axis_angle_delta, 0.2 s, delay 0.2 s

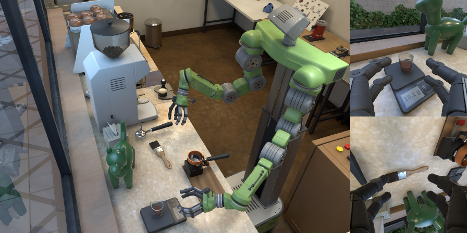R 523 -191 177, 39 30 -87, -1 95 33, 70, tips 18 -44 146, 18 43 147, -18 43 147, -18 -43 146. L 729 268 138, 79 -55 -26, -57 -82 0, 61, tips 18 39 147, 18 -39 146, -18 -39 146, -18 39 146. Base. Camera 1140 937 1321, -36 -66 -66, -89 46 2

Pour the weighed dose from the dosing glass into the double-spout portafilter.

right position: -0.1 -0.2 0.0; rotation: 0.89 -0.45 0.05 0.1; thumb: 0.0 0.0 0.0; index: 0.0 0.0 0.0; middle: 0.0 0.0 0.0; ring: 0.0 0.1 0.0
left position: -0.1 -0.2 0.1; rotation: 0.93 -0.37 0.05 0.2; gripper: 6.2; thumb: 0.0 0.0 0.0; index: 0.0 0.0 -0.1; middle: 0.0 0.0 0.0; ring: 0.0 0.0 0.0
base: 2.6 5.6 -4.9
